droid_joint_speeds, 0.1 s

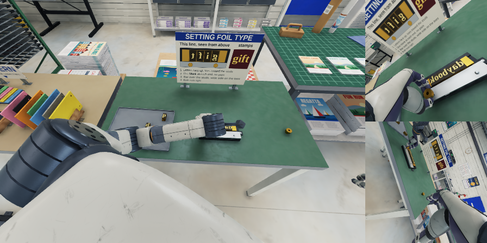R joints -5 55 15 124 74 -67 -47, 469 -340 209, 41 -12 -91, 48 87 10, 96, tips 15 -12 123, 21 106 124, 4 106 125, -13 107 122, -28 104 102. L joints 22 28 -45 116 -2 -107 81, 477 180 62, 0 0 -100, -78 -63 0, 19, tips 16 -29 124, 24 -64 125, 6 -62 125, -10 -42 56, -22 -42 51. Torso joints 797. Base. Head 37 54. Camera 109 44 649, 47 36 -81, 60 -80 0

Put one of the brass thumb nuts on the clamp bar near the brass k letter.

[0.00, 0.00, 0.00, 0.00, 0.00, 0.00, 0.00, 0.00, 0.000, 0.000, 0.000, 0.000, 0.000, 0.000, 0.000, 0.000, 0.000, 0.000, 0.000, 0.000, 0.000, 0.000, 0.000, -0.03, 0.00, -0.01, -0.04, -0.02, 0.05, 0.02, 0.96, 0.000, 0.000, 0.000, 0.000, 0.000, 0.000, 0.000, 0.000, 0.000, 0.000, 0.000, 0.000, 0.000, 0.000, 0.000, 0.000, 0.000, 0.000, 0.00, 0.00, 0.00]
